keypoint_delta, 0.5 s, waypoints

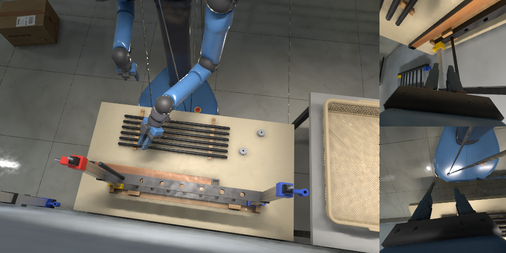R -331 1273 731, 1 100 7, 100 -1 -5, 54. L -227 1159 327, -48 66 -57, 60 -22 -77, 22. Base. Camera 2010, -1 94 33, 100 2 0

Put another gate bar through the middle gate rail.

R500500500 L521571564523560565554558581 B500500500
